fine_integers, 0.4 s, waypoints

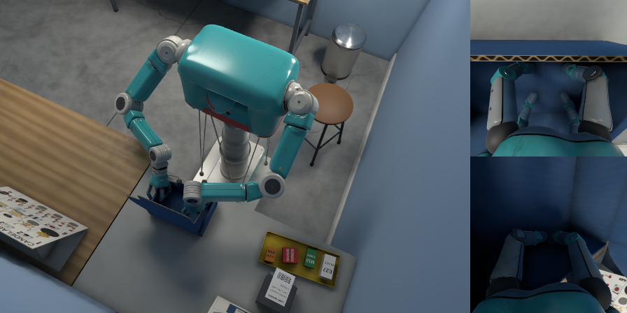R 500 -117 23, 58 18 -80, 66 -67 34, 21, tips 0 -12 120, 6 0 119, 0 22 121, -22 0 120. L 469 47 15, 1 -1 -100, -75 66 -1, 60, tips 0 37 123, 37 0 123, 0 -37 123, -36 0 123. Base. Camera 806 362 1435, -40 -18 -90, -45 89 2
49966,-11714,2308,26146,12359,9669,2075,0,-1243,11975,609,0,11917,0,2172,12089,-2197,0,12024,46918,4703,1519,-12869,28620,-130,5966,0,3655,12329,3668,0,12307,0,-3651,12307,-3645,0,12312,0,0,0

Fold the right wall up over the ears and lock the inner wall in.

50075,-11705,333,26042,12356,9929,567,0,-1249,11972,316,0,11769,0,1771,11972,-2173,0,12023,46720,4993,-483,-12973,28751,-152,6290,0,3978,12435,4509,0,12469,0,-3675,12317,-4483,0,12548,15,0,4
